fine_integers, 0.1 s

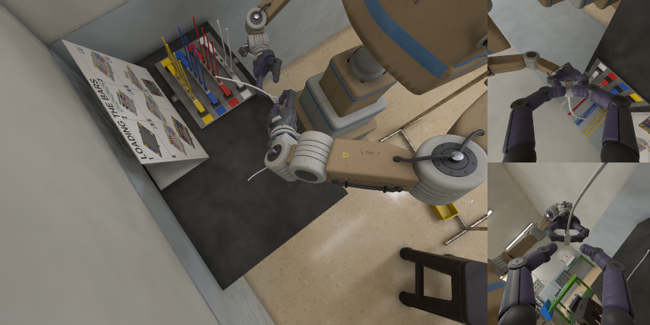R 394 -3 196, 28 87 41, 60 17 -78, 36, tips 0 -26 146, 0 26 146. L 400 57 219, -39 -76 -52, 60 22 -77, 8, tips 0 13 130, 0 -11 130. Base. Camera 629 321 860, -11 -22 -97, -91 42 0
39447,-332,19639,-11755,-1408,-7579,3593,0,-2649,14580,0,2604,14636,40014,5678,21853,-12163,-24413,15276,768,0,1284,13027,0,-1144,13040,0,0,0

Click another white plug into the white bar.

39812,1697,20635,-11496,-1436,-7396,3615,0,-2729,14564,0,2604,14631,39575,4731,21453,-12162,-24283,15435,0,0,777,12721,0,-345,12627,0,-8,-1
